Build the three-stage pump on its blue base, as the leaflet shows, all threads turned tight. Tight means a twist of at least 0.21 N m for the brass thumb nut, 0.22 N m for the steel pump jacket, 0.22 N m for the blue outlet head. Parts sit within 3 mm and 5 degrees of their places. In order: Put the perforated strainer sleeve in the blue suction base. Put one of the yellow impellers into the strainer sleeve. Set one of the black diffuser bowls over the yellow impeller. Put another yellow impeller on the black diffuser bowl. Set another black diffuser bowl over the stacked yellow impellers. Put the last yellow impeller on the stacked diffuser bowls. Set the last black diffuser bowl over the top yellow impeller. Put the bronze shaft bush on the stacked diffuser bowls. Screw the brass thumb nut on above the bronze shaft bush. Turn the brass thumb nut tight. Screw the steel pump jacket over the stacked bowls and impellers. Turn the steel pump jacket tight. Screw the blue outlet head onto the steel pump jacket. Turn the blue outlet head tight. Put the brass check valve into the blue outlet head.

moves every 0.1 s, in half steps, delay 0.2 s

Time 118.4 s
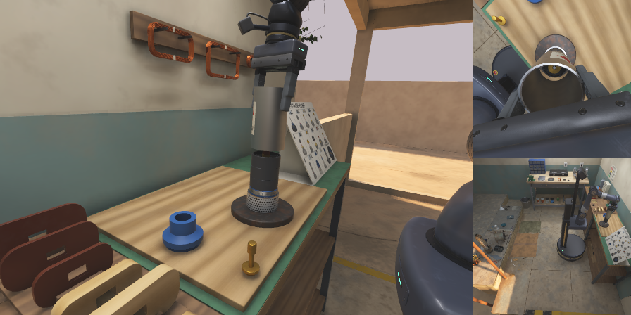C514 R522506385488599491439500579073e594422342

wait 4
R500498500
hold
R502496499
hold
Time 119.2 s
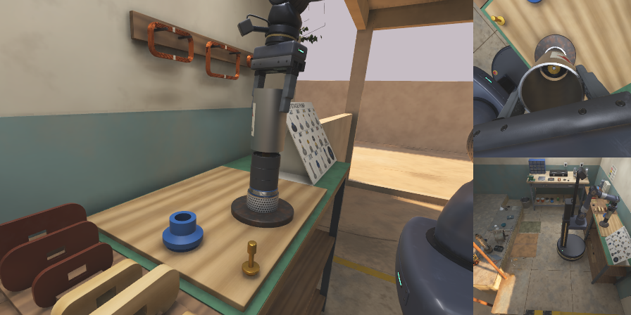C514 R522506386488599491439500579073e594422342

R502498499500500500504
R501504502
R501512502
R501520502
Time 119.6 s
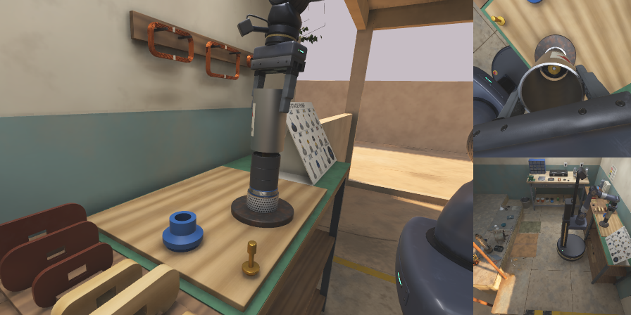C514 R522506385488599491439500579073e594422342

R502524499
R502526499
R502530499
R501534502
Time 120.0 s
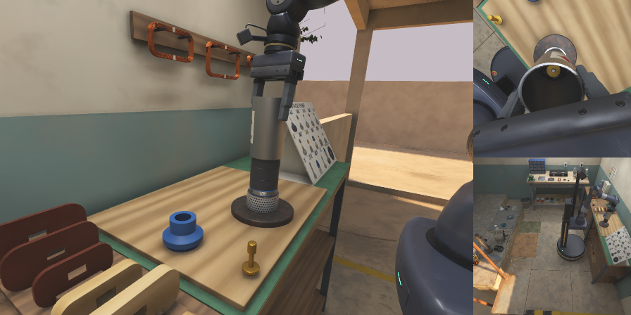C514 R522512385488599491439500579073e592422344

R501532502
R502532499
R502532499
R502532499
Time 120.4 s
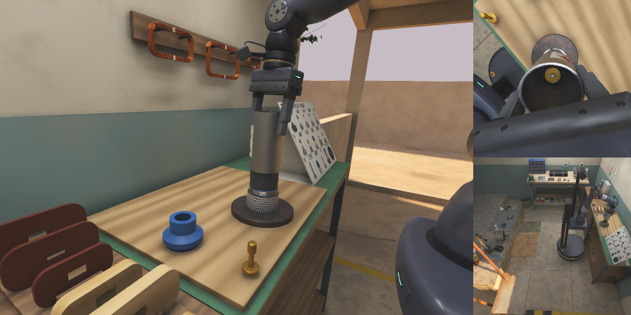C514 R522520386488599491439500579073e589423346

R503530501
R503524501
R501516502
R502512499
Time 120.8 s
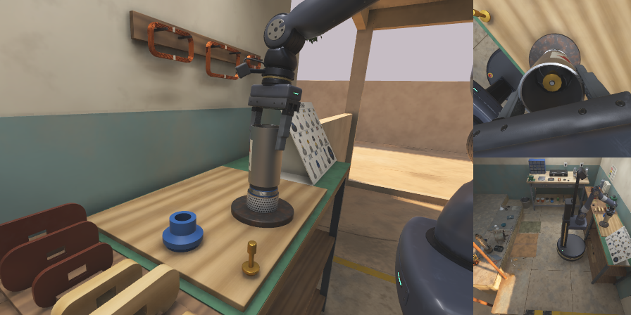C514 R522527385488599491439500579073e586424348

R502508499
hold
R503498501
hold
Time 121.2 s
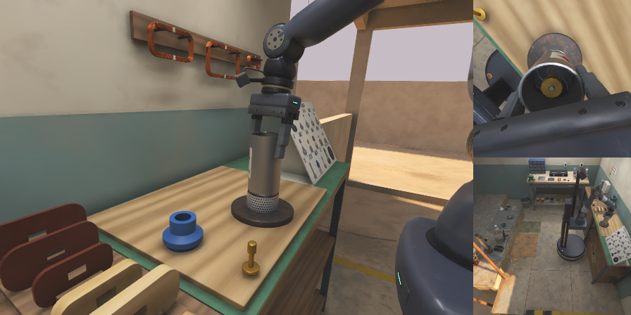C514 R522531385488599491439500579073e585424349

hold
R501500502500500500513
hold
hold
hold
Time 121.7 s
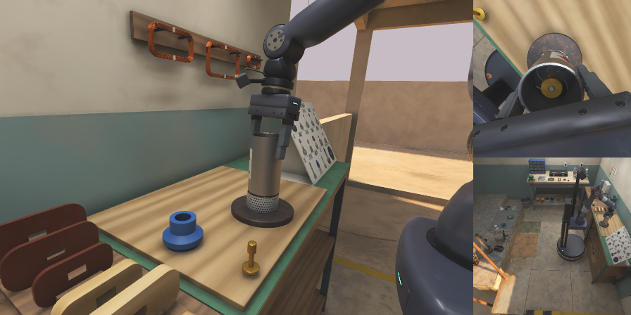C514 R522531386488599492439500579086e585424349

R502500499500484500500
R503500498500456500500
R503498498501430497500
R503498501502418499500
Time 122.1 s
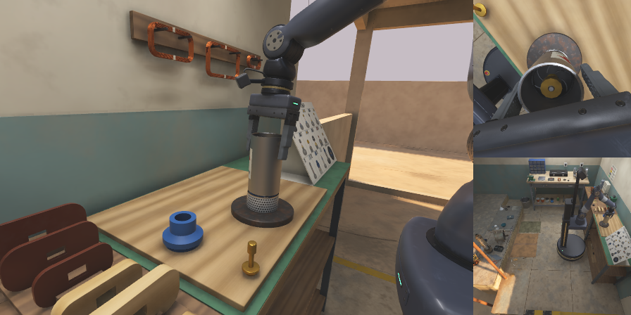C514 R522531385489599490432500573086e585424349

R503500501502412499500
R504500500504410500500
R504500500504410500500
R503498501503410501500
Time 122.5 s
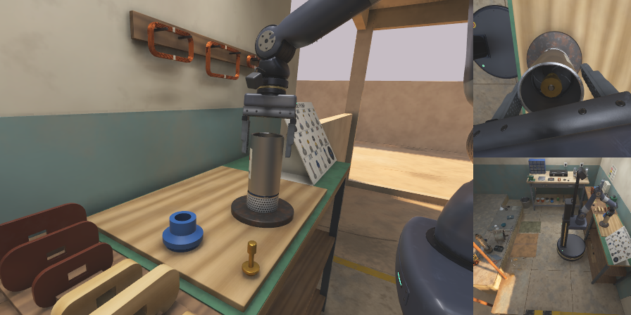C514 R523531385498599488401500511086e581426351

R503498501503410501500
R504500502503410501500
R504500502501410502500
R502500503501410502500
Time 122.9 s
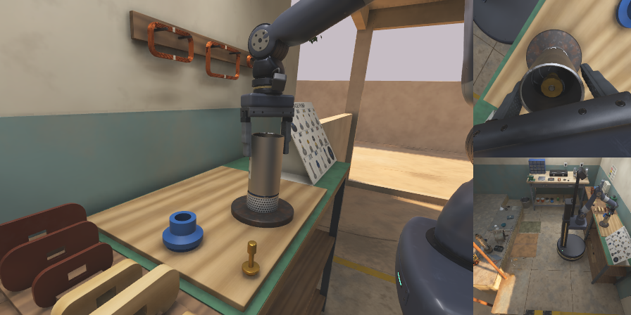C514 R523531386505600492416500446086e580426351

R501498502502410503500
R501498502502408503500
R501498502500410504500
R501500502500410504500
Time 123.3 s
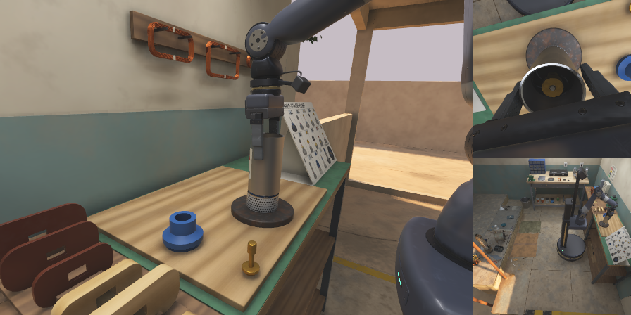C514 R523531386507600498469500405086e580426350

R501500502499410503500
R500500500499410503500
R500500500499410503500
R502498499498412504500
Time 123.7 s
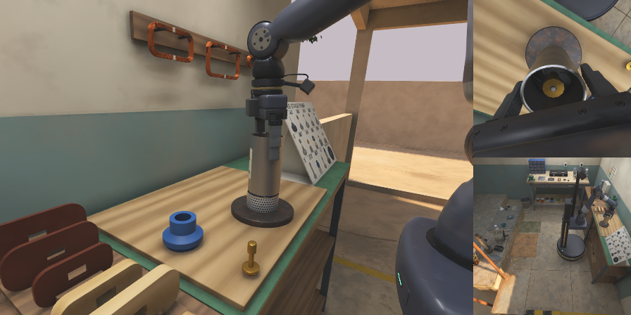C514 R523531386505600501536500407086e581425349

R500498500498412504500
R500498500497412502500
R500500500497412502500
R501500502497412502500
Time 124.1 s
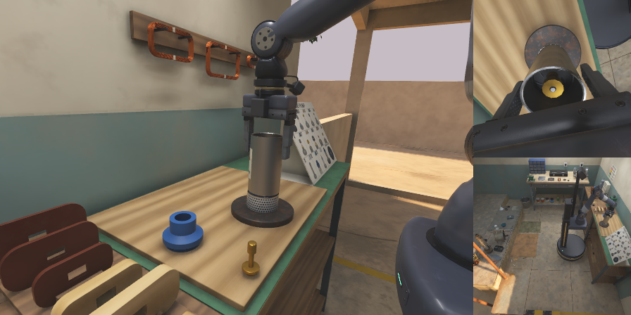C514 R523531386502600502581500442086e582425348

R503500501498420501500
R502498499498434501500
R502498499498456501480
R500500500500480500500
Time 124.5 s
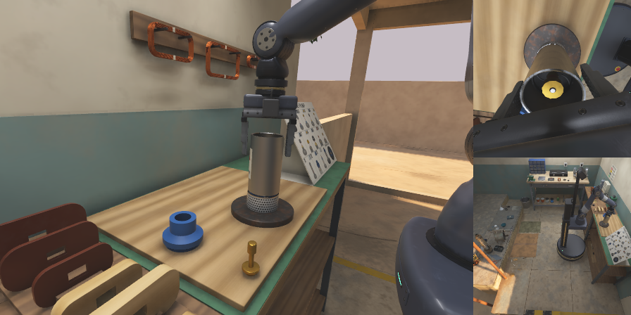C514 R523531386500600500600500505086e582425348

R500500500
hold
hold
hold
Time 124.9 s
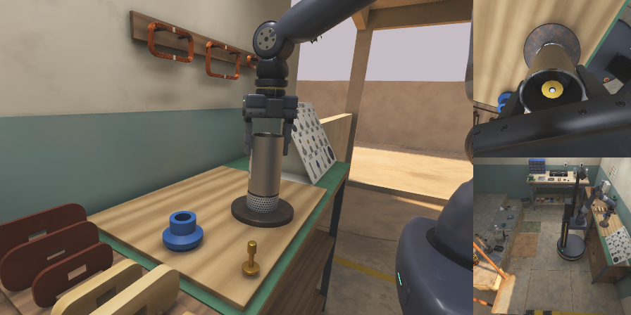C514 R523531386500600500599500514074e582425348

R500500500500502500504
R500502500
R500504500500524500500
R500504500500566500500
R500504500500596500500
R500504500500604500500
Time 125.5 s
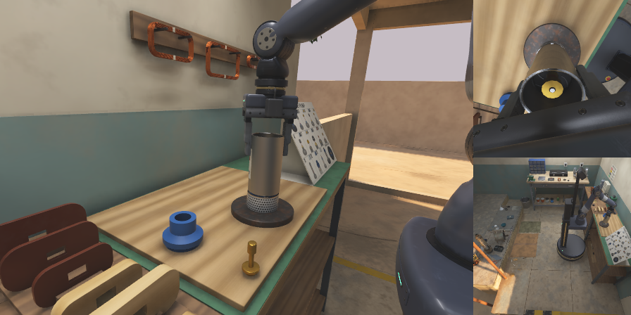C514 R523531386500600500600500499074e582425348

R500504500500606500500
R500504500500608500500
R498504501500606500500
R498504501500606500500
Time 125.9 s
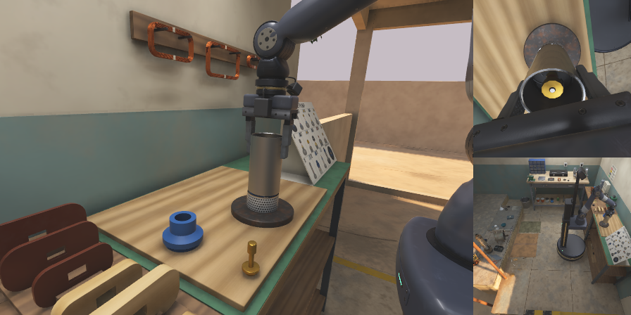C514 R523531386500600500571500429074e582425348

R498504501500606500500
R498504501500606500500
R499504503500606500500
R499504503500608500500
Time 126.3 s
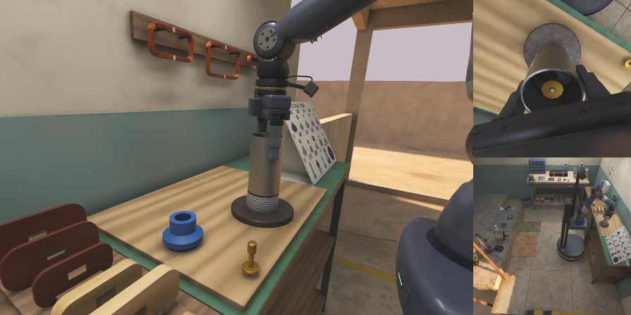C514 R523531386500600500510500400074e583425348

R499504503500606500500
R499504503500606500500
R499502503500606500500
R499502503500608500500
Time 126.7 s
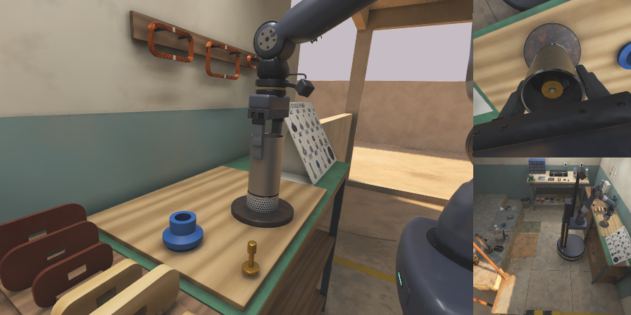C514 R523531386500600500436500423074e583425348

R500502504500606500500
R500502504500608500500
R500502504500608500500
R500502504500606500500
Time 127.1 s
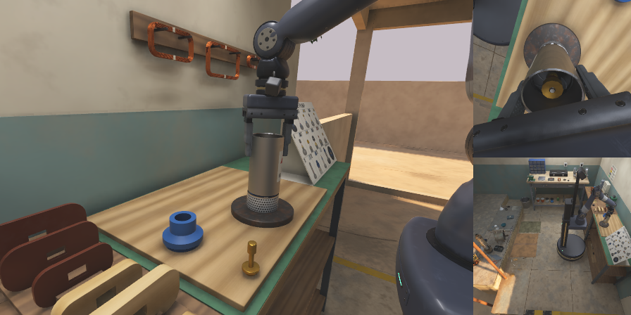C514 R523531386500600500400500502074e582425348

R500502504500604500500
R502502503500606500500
R502502503500608500500
R502502503500608500500
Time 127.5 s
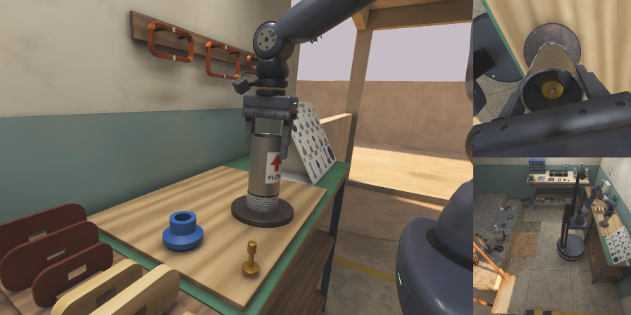C514 R523531386500600500424500565074e582425348

R502502503500606500500
R502502503500606500500
R504502502500582500500
R504502502499540498500
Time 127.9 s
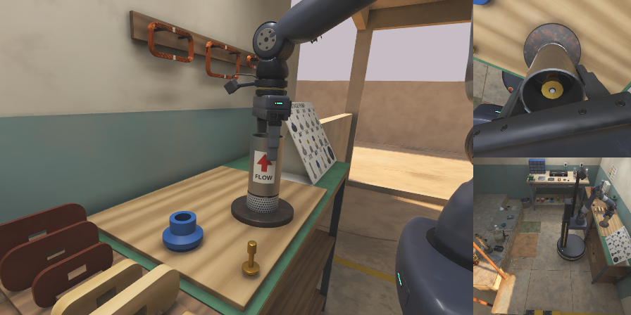C514 R523531386500600500494500600074e582425348

R504502502499512498500
hold
hold
R503502501500500500510
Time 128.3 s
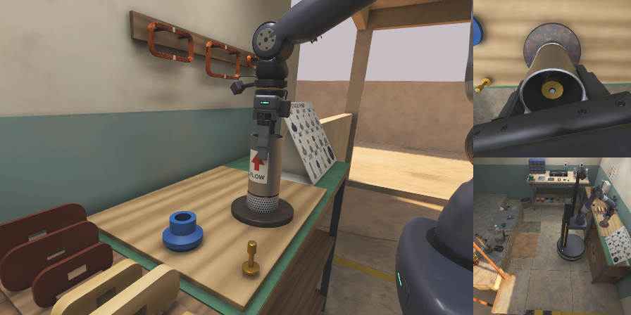C514 R523531386500600500530500595074e582425348

R503502501500500500509
hold
hold
hold
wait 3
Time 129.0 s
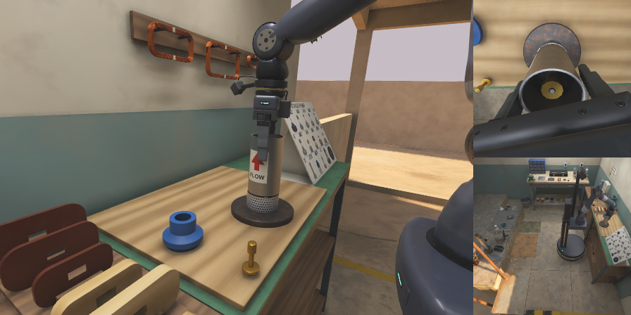C514 R523531386500600500531500595083e582425348

R501498502500478500500
R501498502500436500500
R503500501500406500500
R502500499500396500500
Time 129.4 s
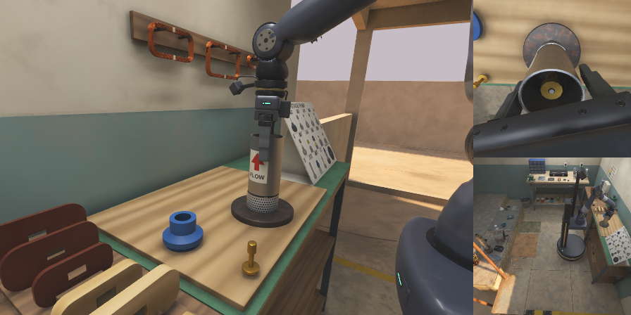C514 R523531386500600500518500598083e582425348

R500498500500396500500
R500498500498398501500
R503500501498398501500
R503500501500396500500
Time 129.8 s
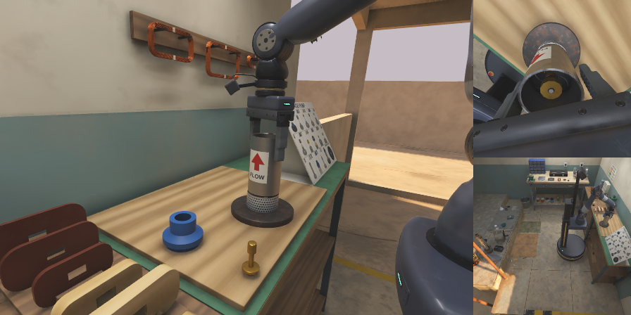C514 R523531386500600500444500583083e582425348

R502498499500396500500
R500498500500394500500
R500498500500396500500
R502500499500396500500
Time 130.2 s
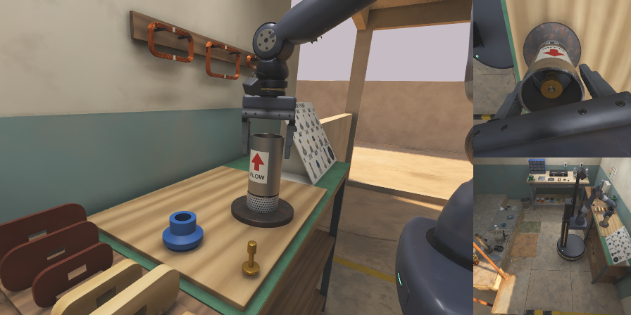C514 R523531386500600500400500509083e582425348

R503500501500396500500
R501500502500396500500
R501498502498396501500
R502498499498396501500
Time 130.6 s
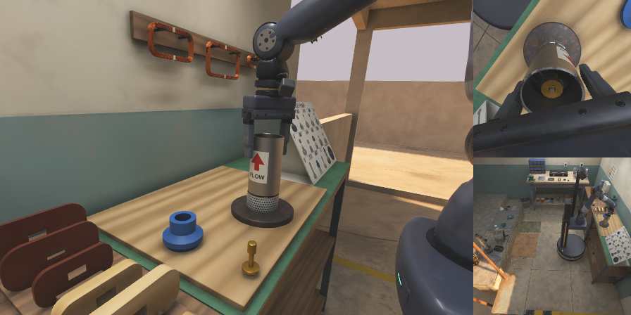C514 R523531386500600500423500436083e582425348

R502498499500396500500
R502500499500396500500
R501500502500396500500
R501500502500396500500
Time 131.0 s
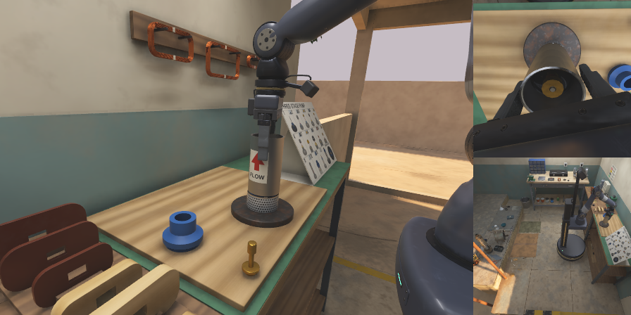C514 R523531386500600500491500400083e582425348

R502498499500396500500
R502498499500396500500
R500498500500396500500
R501500502500396500500
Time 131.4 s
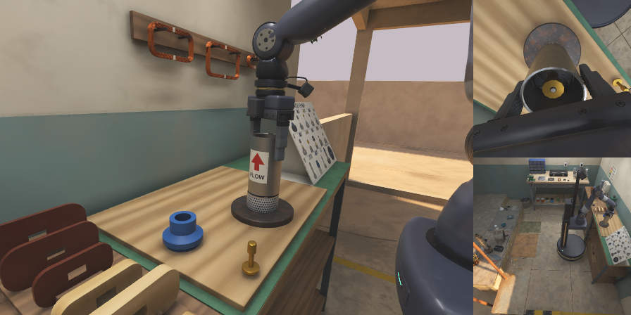C514 R523531386500600500556500417083e582425348

R503500501500418500500
R503500501500462500500
hold
hold
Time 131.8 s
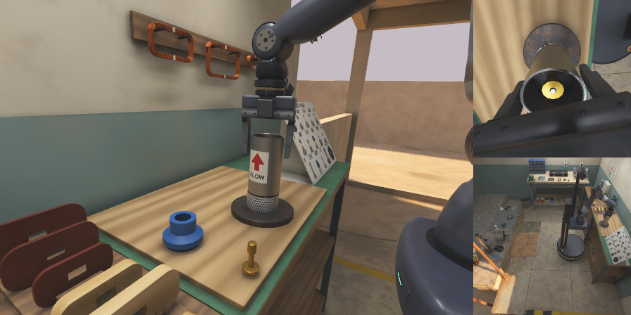C514 R523531386501600500595500469083e582425348

R500498500500500500484
hold
hold
hold
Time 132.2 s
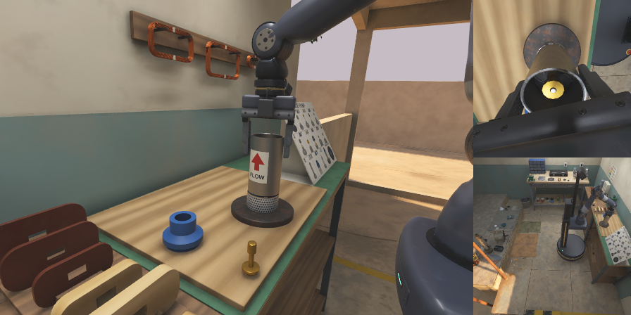C514 R523531386501600500595499469074e582425348

hold
R500500500
R500500500500524500504
R500500500500566500500
R500500500500594500500
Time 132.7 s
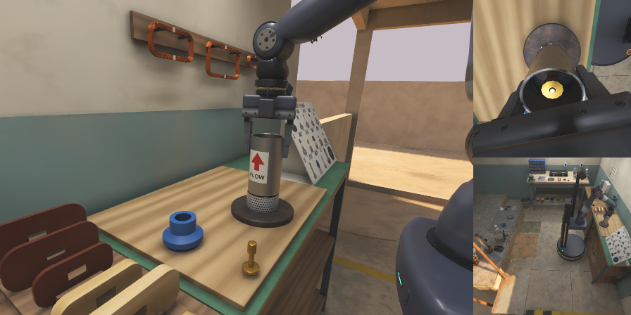C514 R523531386500600500595500467074e582425348

R500500500500604500500
R498500501500606500500
R498500501500606500500
R498500501500606500500
